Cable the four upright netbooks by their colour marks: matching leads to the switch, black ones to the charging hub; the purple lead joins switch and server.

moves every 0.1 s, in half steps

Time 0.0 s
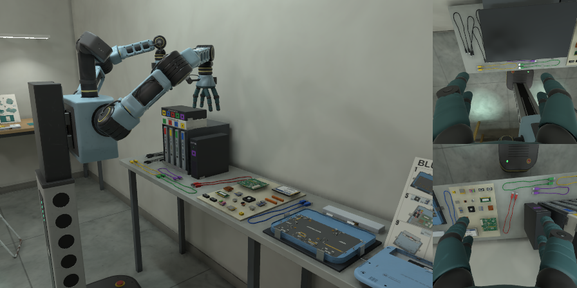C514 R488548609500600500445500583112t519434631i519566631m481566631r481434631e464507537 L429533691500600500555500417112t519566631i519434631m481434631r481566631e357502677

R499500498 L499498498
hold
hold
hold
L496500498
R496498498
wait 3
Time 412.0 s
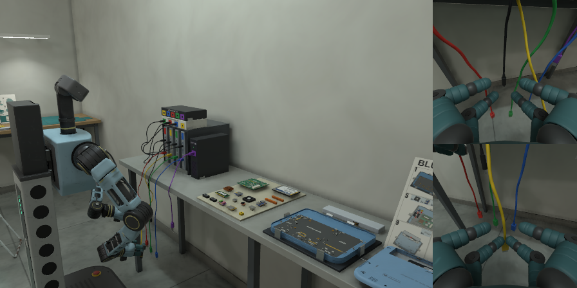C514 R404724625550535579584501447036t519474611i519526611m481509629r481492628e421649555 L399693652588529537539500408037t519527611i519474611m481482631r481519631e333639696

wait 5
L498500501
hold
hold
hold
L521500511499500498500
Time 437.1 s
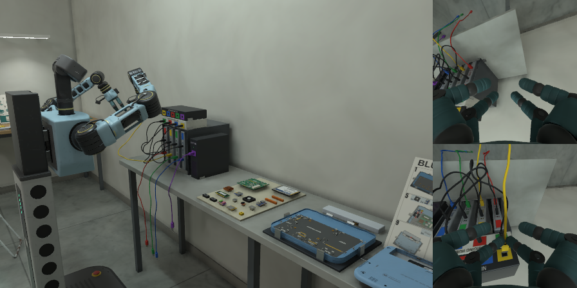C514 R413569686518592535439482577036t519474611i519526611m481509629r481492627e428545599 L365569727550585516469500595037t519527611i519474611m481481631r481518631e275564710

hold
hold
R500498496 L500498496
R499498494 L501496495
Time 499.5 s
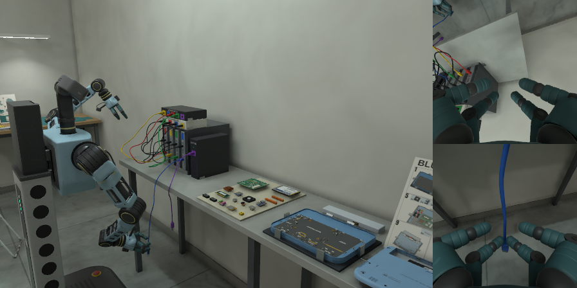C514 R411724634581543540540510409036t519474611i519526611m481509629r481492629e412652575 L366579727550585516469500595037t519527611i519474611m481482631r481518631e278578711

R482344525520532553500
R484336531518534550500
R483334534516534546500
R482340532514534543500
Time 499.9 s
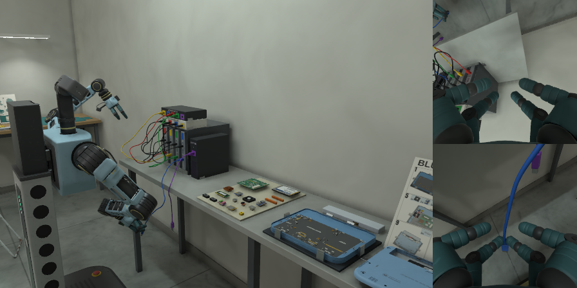C514 R408699639571563531516528405036t519474611i519526611m481509629r481492629e423645571 L366579727550585516469500595037t519527611i519474611m481482631r481518631e278578711

R481360527509528534500
R483386522508524528500e524462551
R484404519506520522500e554404594
R482404517505522520500e564364611
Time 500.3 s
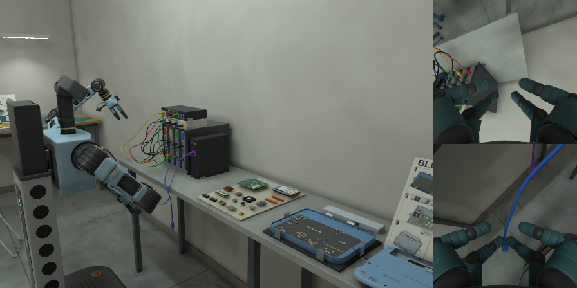C514 R404679643562575525496535406036t519474611i519526611m481509629r481492629e428639579 L366579727550585516469500595037t519527611i519474611m481482631r481518631e278578711

R478384518503526524500e554338614
R471362517501532529500e535334598
R465346519501538532500e516344581
R459340517501540532500e501352564
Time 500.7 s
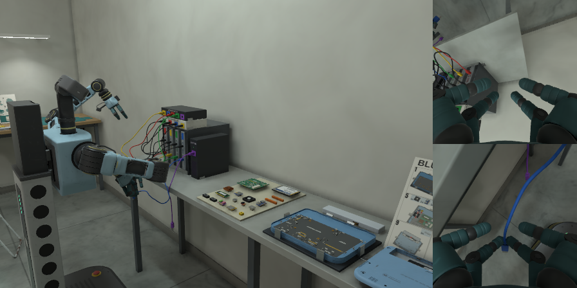C514 R400658646553583517475535410036t519474611i519526611m481509629r481492629e435613596 L366579727550585516469500595037t519527611i519474611m481482631r481518631e278578711

R455340518502542531500e490352553
R452340517501542529500e481348539 Le500500500
R451342515502544527500e475338524
R450340514502548527500e462334511
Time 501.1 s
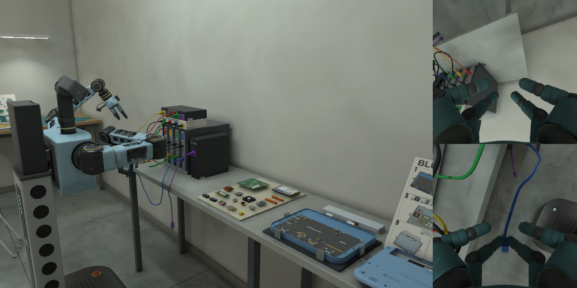C514 R393632649541591507449529419036t519474611i519526611m481509629r481492629e433588603 L366579727550585516469500595037t519527611i519474611m481482631r481518631e278578711

R449340512503552524500e451332497
R450340509503554524500e439336483
R452340510503560521500e426340470
R457342510506564517500e414352461
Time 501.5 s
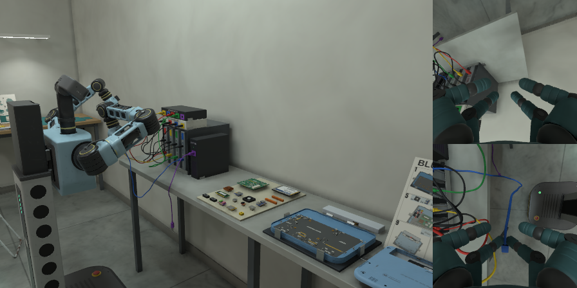C514 R384606651530595497424522439036t519474611i519526611m481509629r481492629e424560601 L366579727550585516469500595037t519527611i519474611m481482631r481518631e278578711

R465346512510570513500e406370456
R475354513513572511500e413402464
R492370514516574507500e429436475
R509386515518574503500e445460486
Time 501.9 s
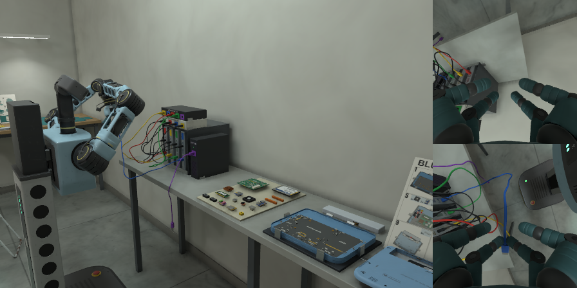C514 R380581654521597492405519477036t519474611i519526611m481509629r481492629e409542595 L366579727550585516469500595037t519527611i519474611m481482631r481518631e278578711

R529408518521574499500e459474490
R546424522525574495500
R563442527527572491500
R577456531531570489500
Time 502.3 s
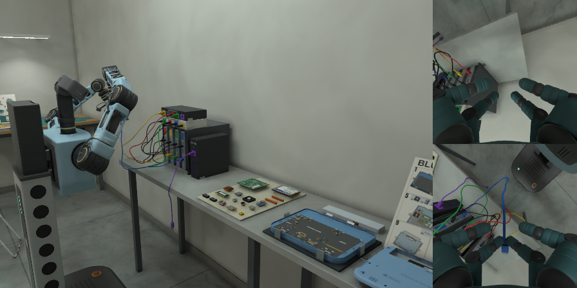C514 R386567658520598496404520521036t519474611i519526611m481509629r481492629e404538593 L366579727550585516469500595037t519527611i519474611m481482631r481518631e278578711

R589470535534568487500
R596484540536566486500e505496490
R601496544540564485500e510498489
R600508547540558485500e514500492
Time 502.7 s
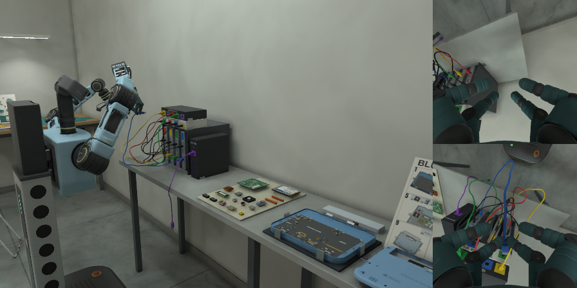C514 R401564665527596506422518560036t519474611i519526611m481509629r481492629e404537592 L366579727550585516469500595037t519527611i519474611m481482631r481518631e278578711

R591518546536548486500
R579526546526534489500
R565530543516518492500
R552528536
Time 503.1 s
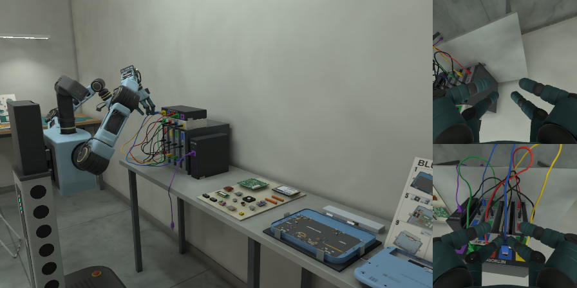C514 R416567674535592515439511578036t519474611i519526611m481509628r481492629e407539593 L366579727550585516469500595037t519527611i519474611m481482631r481518631e278578711

R533518524
hold
hold
hold
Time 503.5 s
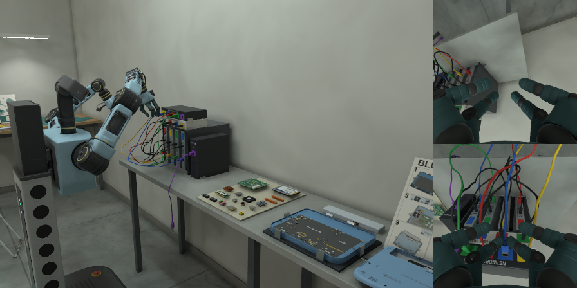C514 R420569677536592516439510579036t519474611i519526611m481509628r481492629e408541595 L366579727550585516469500595037t519527611i519474611m481482631r481518631e278578711

hold
hold
R504498500496500505500
R509498504493500511500
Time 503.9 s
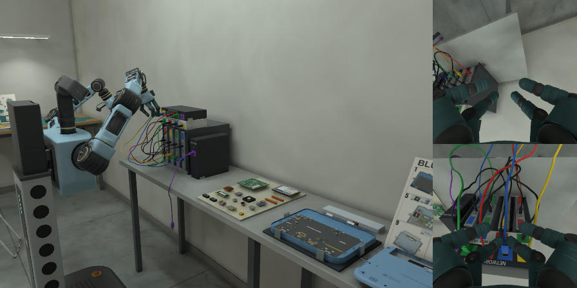C514 R420569677535592515439510579036t519474611i519526611m481509629r481492629e408542596 L366579727550585516469500595037t519527611i519474611m481482631r481518631e278578711

R513498506493500511500
R513498506
R513498506
R513498506
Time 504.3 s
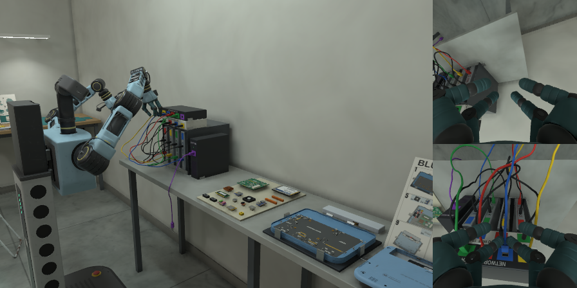C514 R422569679531594512439510578036t519474611i519526611m481509629r481492629e407544600 L366579727550585516469500595037t519527611i519474611m481482631r481518631e278578711

R514498508500502500500
R514500508
R514500508
R511500507
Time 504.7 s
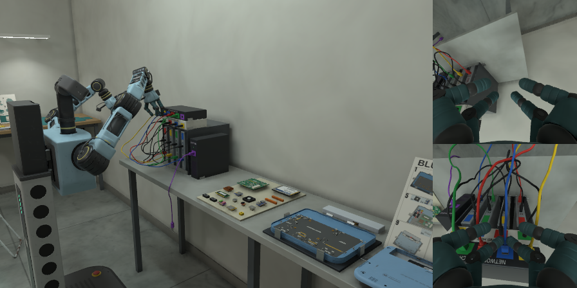C514 R425569681531594512439510579036t519474611i519526611m481509628r481492629e406547603 L366579727550585516469500595037t519527611i519474611m481482631r481518631e278578711

R510498505
hold
L501500497
hold
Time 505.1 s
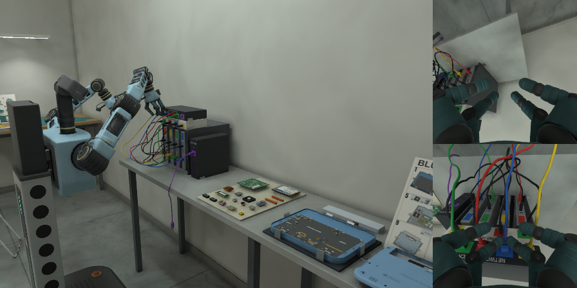C514 R425569681531594512439510579036t519474611i519526611m481509628r481491629e405548605 L365579726550585516469500595037t519527611i519474611m481482631r481518631e278578711

hold
hold
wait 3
Re506510506
Re512518509
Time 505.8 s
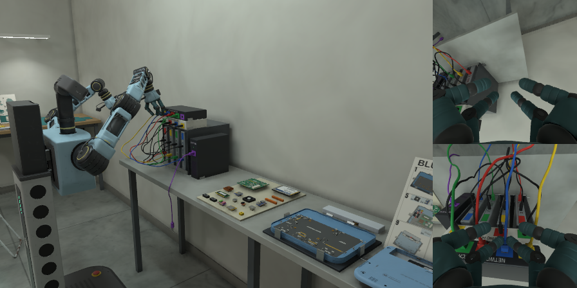C514 R425569681531594512439510579036t519474611i519526611m481509628r481491629e405548605 L365579726550585516469500595037t519527611i519474611m481482631r481518631e278578711

Re519526512
R505502497500500500500e518528515
Re516530516
R508502502
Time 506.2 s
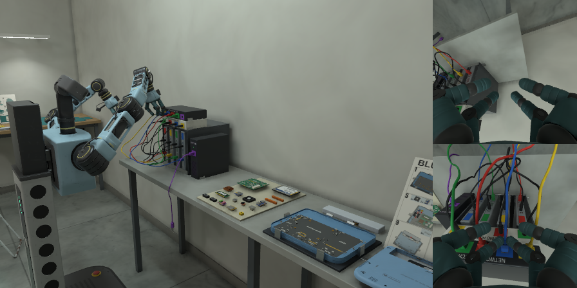C514 R425569681531594512439510579036t519474611i519526611m481509628r481491629e408552607 L366579726550585516469500595037t519527611i519474611m481482631r481518631e278578711

R512502504
R514502508
R517504509
R518504510
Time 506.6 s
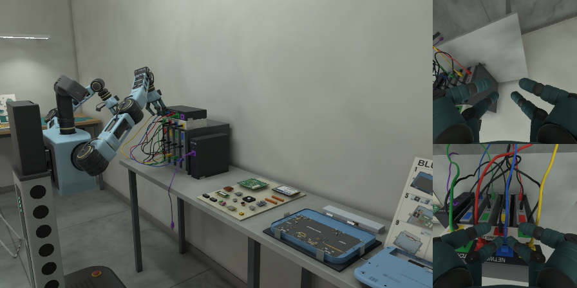C514 R426569682531594512439510579036t519474611i519526611m481509628r481491629e406554609 L365579726550585516469500595037t519527611i519474611m481482631r481518631e278578711

R518504510
R518506510
hold
hold
